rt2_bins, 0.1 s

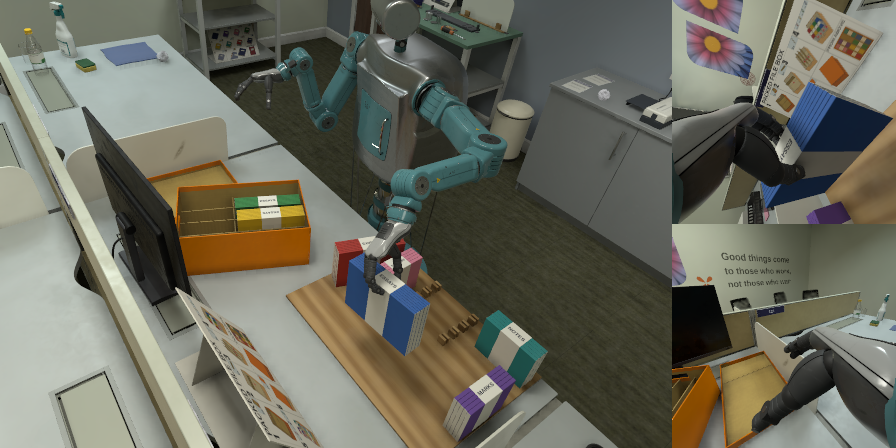R 496 -221 1062, 56 45 -70, 72 -69 12, 96, tips 15 -12 123, 21 106 124, 4 106 125. L 509 694 1066, -8 45 -89, -98 -20 -1, 44, tips 16 -17 125, 21 -76 125, 4 -76 125. Base. Camera 995 1278 1862, -38 -66 -65, -89 45 7

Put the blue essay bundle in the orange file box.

0 128 128 128 128 128 128 0 128 128 128 128 128 128 128 128 128 129 111 127 128 128 115 178 127 129 128 128 128 128 128 128 128 128 128 128
